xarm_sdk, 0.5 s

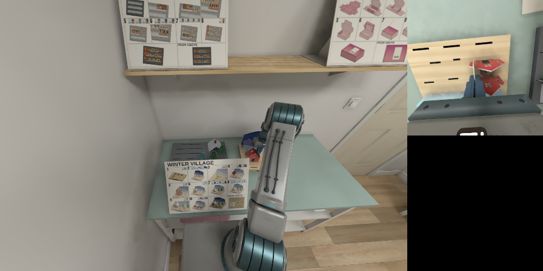R 586 -256 92, -1 0 -100, 8 100 0, 1. Base. Head -3 43. Camera 7 146 810, 73 -4 -68, -5 -100 0
arm.set_servo_cartesian([585.5, -255.5, 92.5, 179.9, -0.9, 175.2])
arm.set_gripper_position(9)
base.move(0.0, 0.0, 0.0)
head.move(-2.8, 43.0)

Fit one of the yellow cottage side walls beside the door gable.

arm.set_servo_cartesian([585.2, -255.2, 82.0, 180.0, -0.8, 175.2])
arm.set_gripper_position(4)
